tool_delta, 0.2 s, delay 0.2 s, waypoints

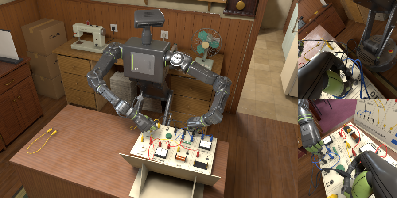R 47 918 1042, 58 61 55, 48 28 -83, 1, tips 17 34 106, 19 57 107, 7 44 63, -10 42 56, -22 42 51. L 275 972 1048, 3 99 10, 82 3 -57, 0, tips 12 -36 123, 18 -56 126, 6 -45 63, -10 -42 56, -22 -42 51. Base. Camera 1827, 1 58 82, 100 -1 0

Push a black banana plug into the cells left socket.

R500500501500500500499t501511494i502490494m500500500r500500501l501499501 L500500505499499500501t505479492i502522490m500500500r500500500l501500500 B500500500
